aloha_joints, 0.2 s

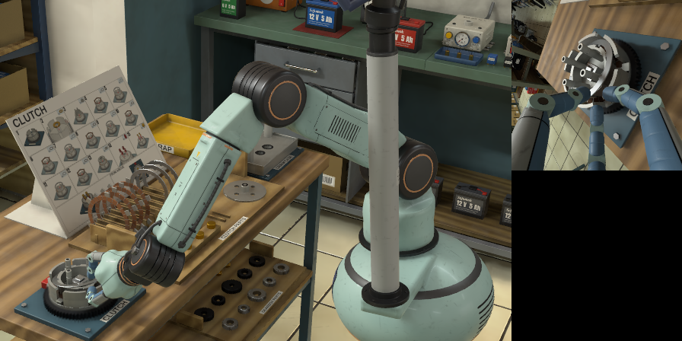R joints -63 47 92 -75 61 -52, 422 426 89, 75 -26 -60, -61 8 -79, 19, tips 0 -17 146, 15 9 146, -15 9 146. Torso joints 293. Base. Camera -481 1501 1049, 41 -79 -46, -88 -48 3
[-1.092, 0.823, 1.610, -1.315, 1.068, -0.902, 0.13, 0.000, -0.017, 0.146, 0.015, 0.009, 0.146, -0.015, 0.009, 0.146, 0.293, 0.000, 0.000, 0.000]

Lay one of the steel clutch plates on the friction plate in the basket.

[-1.077, 0.820, 1.612, -1.320, 1.050, -0.890, 0.13, 0.000, -0.018, 0.146, 0.015, 0.009, 0.146, -0.015, 0.009, 0.146, 0.293, 0.000, 0.000, 0.000]
